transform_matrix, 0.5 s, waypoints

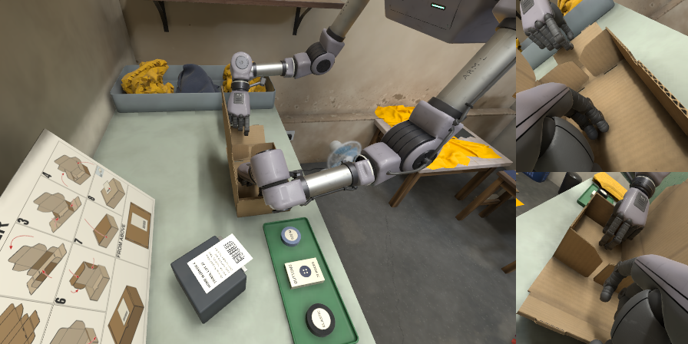R 453 -167 53, 1 4 -100, 24 97 4, 28, tips 16 17 107, 24 76 110, 5 44 74, -11 40 66, -27 37 60. L 470 92 17, 0 0 -100, -2 100 0, 55, tips 16 -11 125, 24 -81 125, 5 -82 125, -11 -40 66, -27 -38 60. Base. Camera 628 547 566, -23 -68 -70, -96 26 7
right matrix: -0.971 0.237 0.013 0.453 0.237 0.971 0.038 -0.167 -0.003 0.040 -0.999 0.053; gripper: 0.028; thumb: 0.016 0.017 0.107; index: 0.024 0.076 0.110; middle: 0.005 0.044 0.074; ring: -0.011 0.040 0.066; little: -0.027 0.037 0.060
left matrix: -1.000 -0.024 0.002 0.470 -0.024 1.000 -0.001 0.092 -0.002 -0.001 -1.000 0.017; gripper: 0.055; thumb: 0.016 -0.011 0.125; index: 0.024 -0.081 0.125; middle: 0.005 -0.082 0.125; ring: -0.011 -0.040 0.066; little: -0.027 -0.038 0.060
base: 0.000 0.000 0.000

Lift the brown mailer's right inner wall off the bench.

right matrix: -0.972 0.235 0.015 0.449 0.236 0.969 0.072 -0.186 0.002 0.074 -0.997 0.036; gripper: 0.023; thumb: 0.016 0.021 0.107; ring: -0.011 0.041 0.066
left matrix: -1.000 -0.027 -0.001 0.465 -0.027 1.000 -0.001 0.095 0.001 -0.001 -1.000 0.000; gripper: 0.054; thumb: 0.014 -0.018 0.125; index: 0.024 -0.083 0.126; middle: 0.005 -0.089 0.127; little: -0.027 -0.038 0.059
